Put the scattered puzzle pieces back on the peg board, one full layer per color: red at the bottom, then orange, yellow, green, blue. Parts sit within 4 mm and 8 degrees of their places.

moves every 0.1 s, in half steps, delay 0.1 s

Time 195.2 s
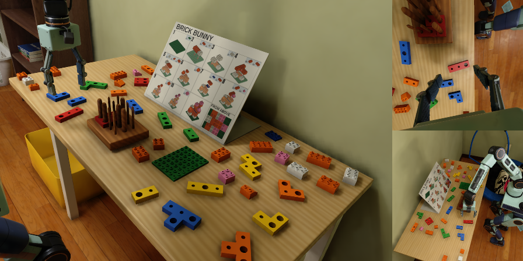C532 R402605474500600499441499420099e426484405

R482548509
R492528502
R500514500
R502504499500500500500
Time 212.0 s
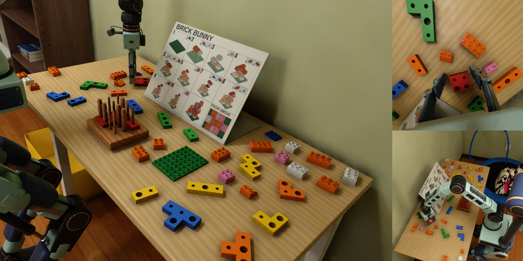C532 R441624548500600500487500599067e405493496

hold
hold
R500498500500500500483
R500500500
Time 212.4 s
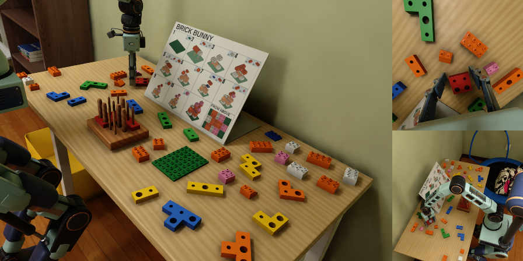C532 R441625548500600500487500599067e406494497

hold
hold
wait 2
R500490500500500500490
R500476500
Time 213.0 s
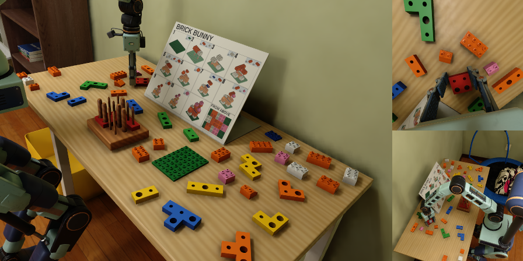C532 R441625548500600500487500599058e406494497

R500452493500498500500
R500434484
R501422462500494500500
R500422442500490500500
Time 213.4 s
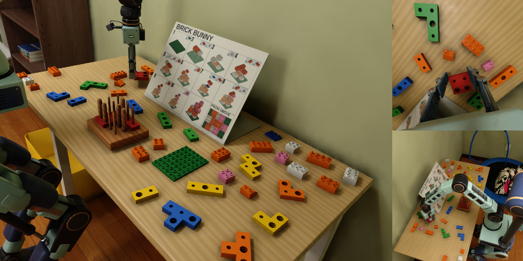C532 R441615546500600500486500599057e403488492

R500424426498490501500
R498432419498488501500
R500444414498486501500
R500454407498486501500
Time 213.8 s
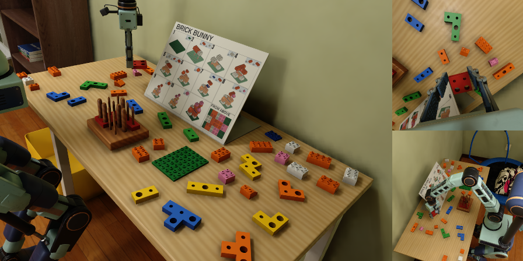C532 R440599531501600500479500598057e396476478

R500472402498486501500
R499486398498486501500
R498496396498486501500
R500498395498484501500
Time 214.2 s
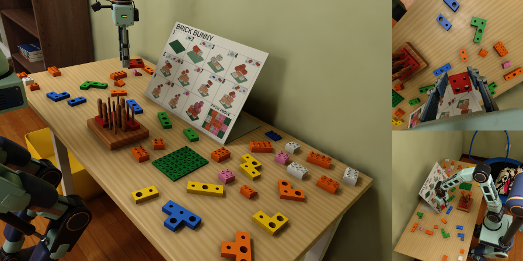C532 R440592510500600500468500595057e388468465

R500500395498484501500
R499500393498484501500
R498500396498484501500
R500500395500484500500
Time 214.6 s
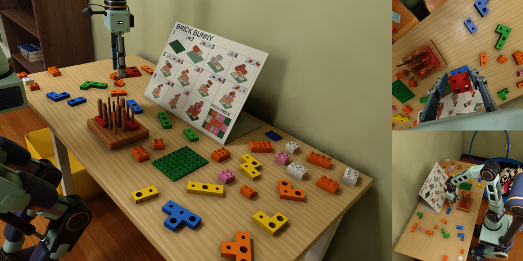C532 R440592487500600500457500590057e382465456

R500500395500484500500
R498500396498484501500
R498500396497484499500
R500502395497484499500
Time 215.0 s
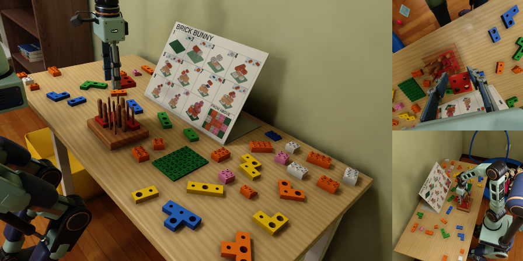C532 R440592464500600501446499584057e377463450

R499508405498486501500
R499514421498488501500
R500516446
R500512472499496498500
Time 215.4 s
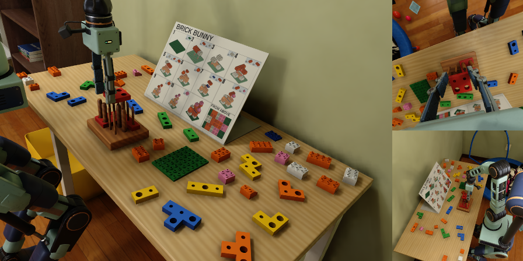C532 R440594444500600500438499578057e377463446

R501508490
R501504497
hold
hold
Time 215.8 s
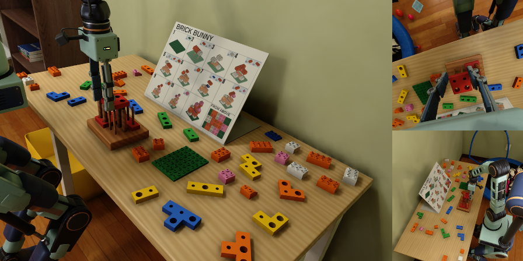C532 R440596440500600500436500577057e379464445

hold
R502504499
R501506497
R501506495
R500506496
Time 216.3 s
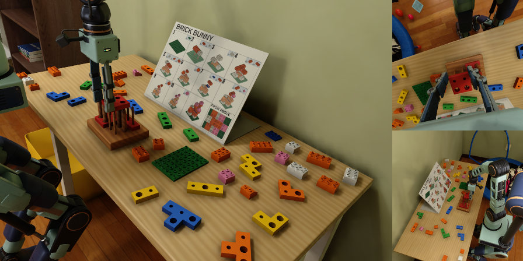C532 R440597439500600500436500577057e380464445

R501508497
R500510500
R500512500500498500500
R500516500
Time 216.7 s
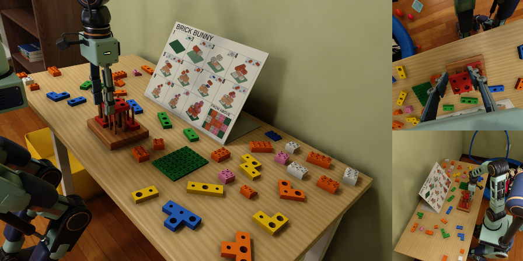C532 R440599439500600500436500577057e381464445

R500520500500500500500
R500524500
R500532500
R500538500
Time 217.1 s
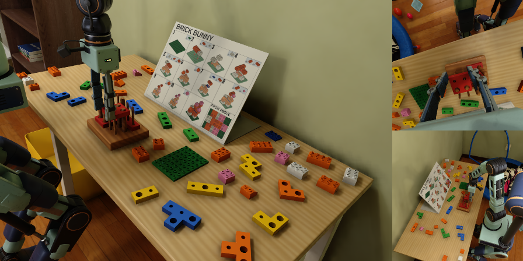C532 R440604439500600500436500577057e385465444

R498542501
R498540501
R498532501
R500524500
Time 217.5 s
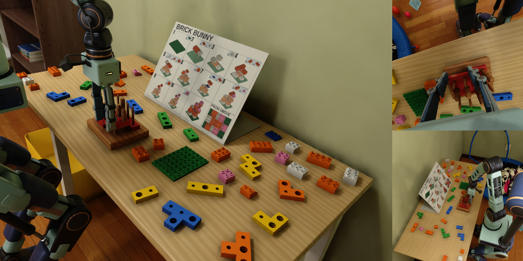C532 R440613439500600500436500577057e393468444

R500518500
R500512500
hold
hold
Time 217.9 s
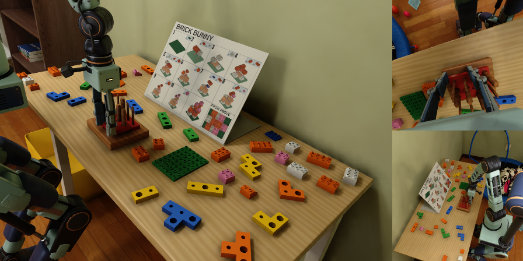C532 R440616439500600500436500577057e397470444

hold
R500500500500500500510
R500500500500500500509
hold
hold
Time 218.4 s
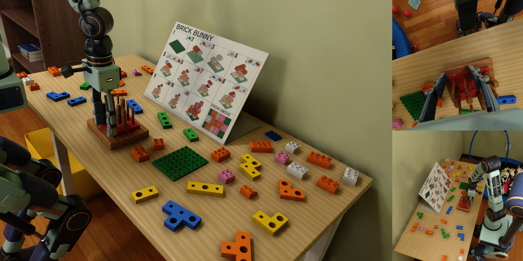C532 R440616439500600500436500577067e397470444

R500492500
R500480500
R500460500
R500436500
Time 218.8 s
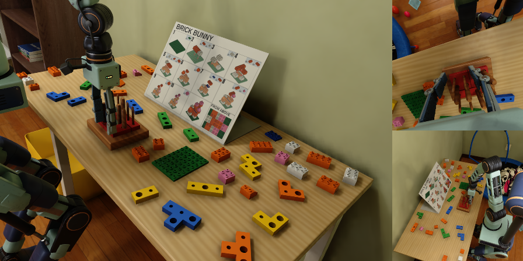C532 R440613439500600500436500577067e395469444

R501426502500500500476
R501426506
R501442521501502502500
R501464541501506502500
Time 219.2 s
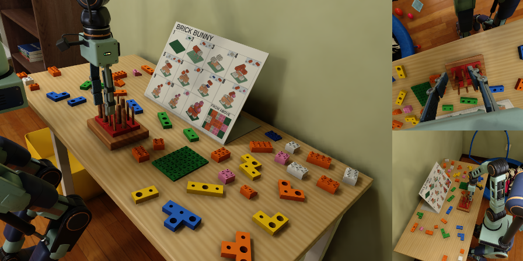C532 R440597440501600500436501577054e382464445

R501486564499510503500
R500496586498512501500
R502500599500512500500
R502500604500514500500
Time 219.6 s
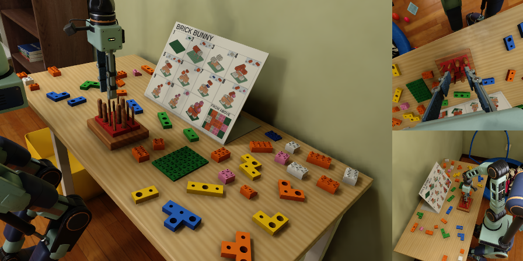C532 R440594455500600499442500582043e378463448

R500500600500514500500
R500500600502514499500
R501500602503514501500e523508519
R501502602503514501500
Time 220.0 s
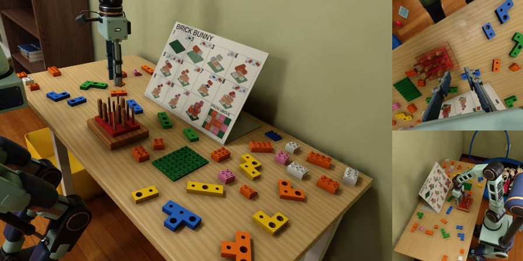C532 R440594478500600499451501587043e381464454

R503508601502514499500
R500520600502512499500
R499534596500512500500
R502548588502512499500
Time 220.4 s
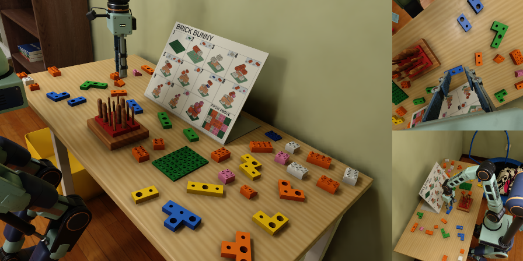C532 R440597500500600499460501592043e388467461

R499558584503512501500
R500562577503510501500
R501552564502508499500
R501536544502506499500
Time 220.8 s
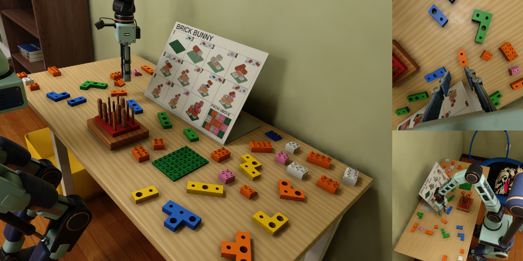C532 R440610518499600499468500595043e398475473

R500520523502504499500
R500510512
R500504504
hold
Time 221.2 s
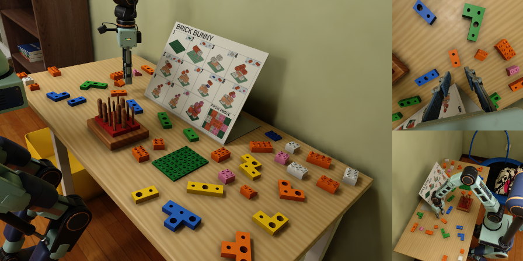C532 R441614523499600500470500595043e401479479

hold
R500500500
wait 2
R500504500
R500510500501502497500
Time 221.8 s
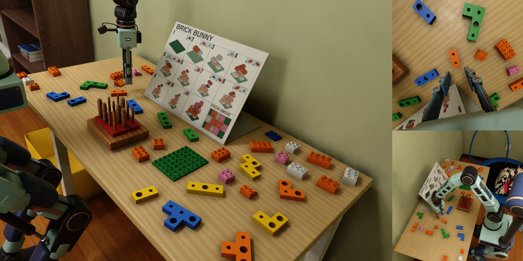C532 R441614523499600500470500595043e401479479

R500524500
R499536498500500500500
R501544497
R502542499500500500494
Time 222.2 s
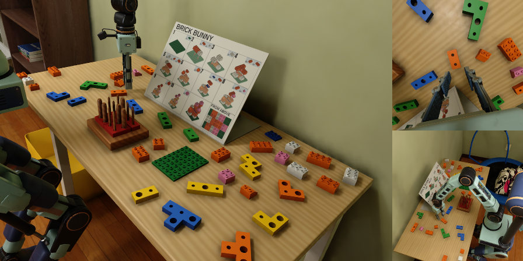C532 R440620522500600500470500596043e403481481

R500528500
R498514501
R498506501
R500502500
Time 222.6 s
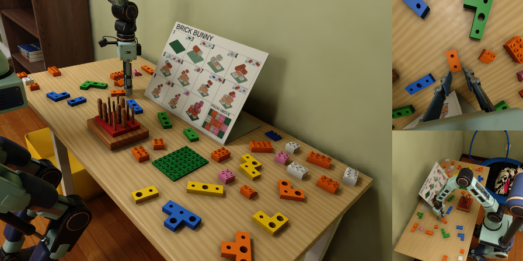C532 R441625523500600500471500596037e406485484

hold
R500498500500500500483
R500500500
hold
hold
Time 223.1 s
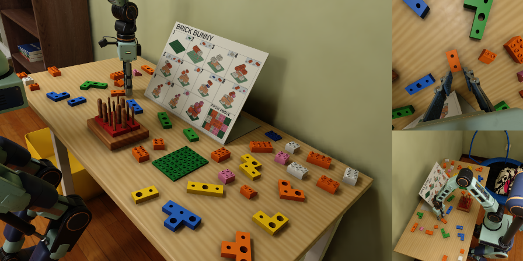C532 R441625522500600500470500596030e406485484

hold
hold
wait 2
R500490500
R500476500
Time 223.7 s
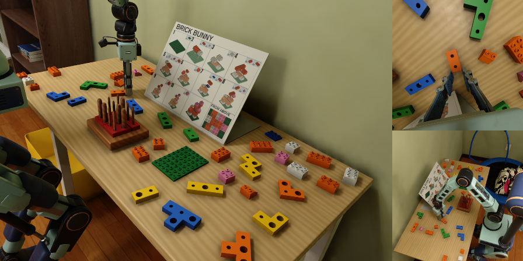C532 R441625522500600500470500596028e406485484

R501454495500498500500
R502434485500496500500
R504422465500492500500
R508422444498488501500
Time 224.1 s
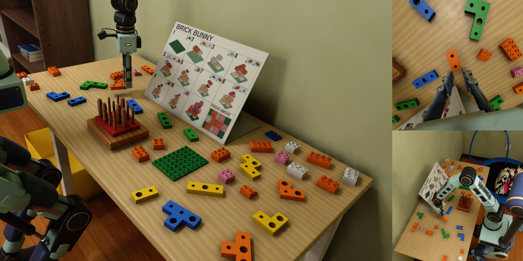C532 R441616521501600500469500595028e402479479

R511426428499486503500
R510434419499484503500
R512446411498482501500
R513460408498480501500
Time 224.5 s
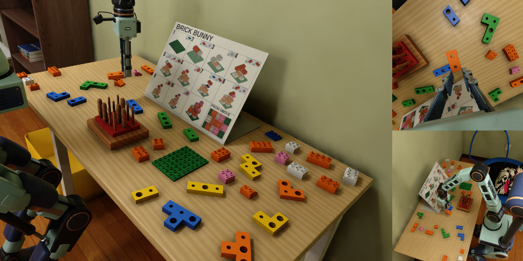C532 R443599506500600501459499591028e393470465

R514476403498480501500
R514490398498480501500
R514498403500480500500
R511502414500482500500
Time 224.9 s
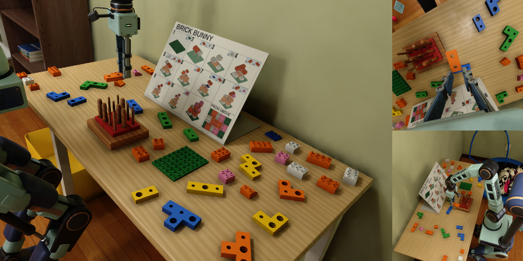C532 R446594485500600500446500584028e387466456

R507506438498486501500
R504512465498492501500
R504512484497496499500
R502510492
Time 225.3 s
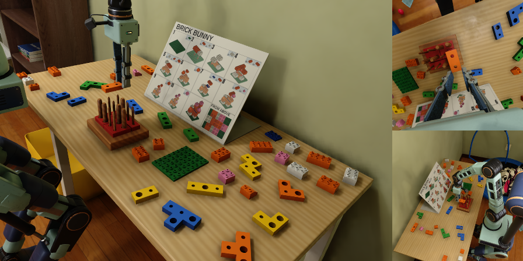C532 R447595471499600500438499578028e386466451

R499506498
hold
hold
hold
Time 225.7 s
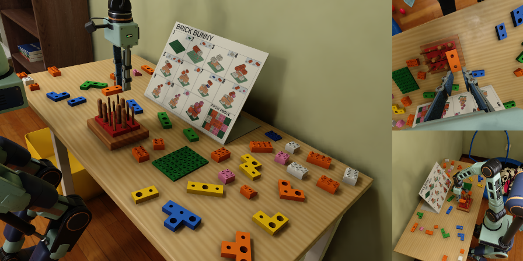C532 R447596470500600500437500578028e387466452

R502504499
R502510499
R502512499
R500512500
R500514500
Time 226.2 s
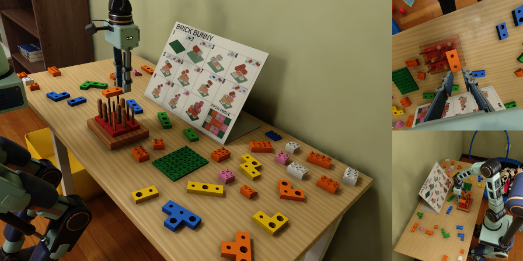C532 R448598470500600500437500578028e388467452

R499518498
R499524498
R500530500
R498538501
